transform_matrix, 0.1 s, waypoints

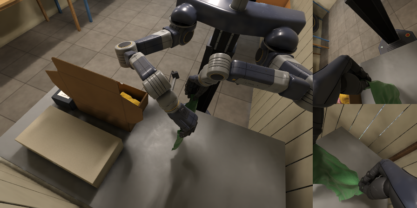R 514 -35 1051, -1 1 -100, 0 100 1, 0, tips 15 43 124, 22 48 125, 5 52 126, -12 47 122, -28 49 109. L 353 -35 1051, 29 -7 -95, 91 33 25, 0, tips 13 -44 124, 22 -49 125, 2 -49 126, -12 -47 122, -28 -49 109. Base. Camera 858 -24 1642, -55 -21 -81, -40 92 4
right matrix: -1.000 0.003 -0.007 0.514 0.003 1.000 0.006 -0.035 0.007 0.006 -1.000 1.051; gripper: 0.000; thumb: 0.015 0.043 0.124; index: 0.022 0.048 0.125; middle: 0.005 0.052 0.126; ring: -0.012 0.047 0.122; little: -0.028 0.049 0.109
left matrix: -0.293 0.910 0.293 0.353 0.942 0.327 -0.073 -0.035 -0.162 0.255 -0.953 1.051; gripper: 0.000; thumb: 0.013 -0.044 0.124; index: 0.022 -0.049 0.125; middle: 0.002 -0.049 0.126; ring: -0.012 -0.047 0.122; little: -0.028 -0.049 0.109
base: 0.000 0.000 0.000

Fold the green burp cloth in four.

right matrix: -1.000 0.003 -0.007 0.514 0.003 1.000 0.006 -0.035 0.007 0.006 -1.000 1.031; thumb: 0.020 0.077 0.105; index: 0.018 0.029 0.116; middle: 0.005 0.040 0.120; little: -0.027 0.049 0.109
left matrix: -0.294 0.910 0.293 0.349 0.942 0.327 -0.072 -0.026 -0.161 0.255 -0.954 1.031; thumb: 0.020 -0.079 0.104; index: 0.018 -0.028 0.115; middle: 0.005 -0.037 0.120; little: -0.028 -0.050 0.109
base: -0.001 -0.001 0.000
